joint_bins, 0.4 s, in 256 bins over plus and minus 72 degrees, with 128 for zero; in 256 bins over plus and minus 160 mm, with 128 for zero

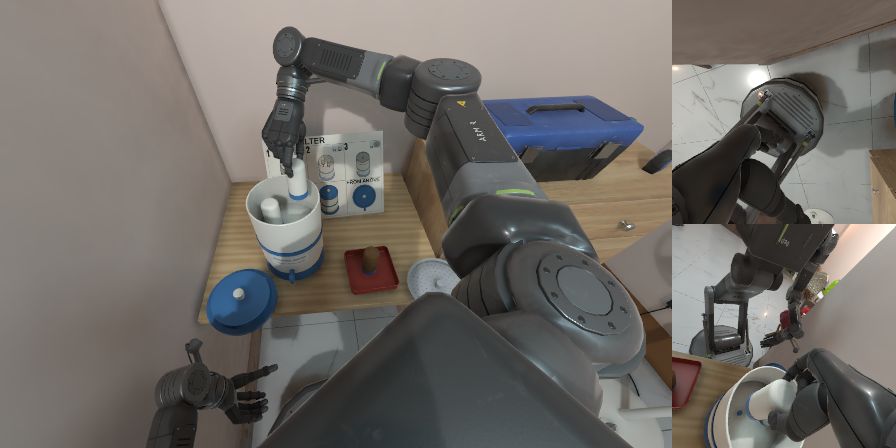R joints 97 43 -95 61 131 -101 -102, 485 -284 370, 0 0 -100, -56 83 0, 26, tips 14 19 124, 14 74 125, 6 45 63, -10 42 56, -22 42 51. L joints 1 12 -31 93 36 -92 115, 241 19 -19, -26 -83 -50, 12 -54 83, 96, tips 15 12 123, 21 -106 124, 4 -106 125, -13 -107 122, -28 -104 102. Torso joints 383. Base. Head -39 50. Camera 52 -51 731, 50 -41 -76, -63 -77 0

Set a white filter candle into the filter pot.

122 128 128 129 125 133 125 28 128 128 128 128 128 128 128 128 128 128 128 128 128 128 128 128 128 128 128 128 128 128 255 128 128 128 128 128 128 128 128 128 128 128 128 128 128 128 128 128 128 128 128 128
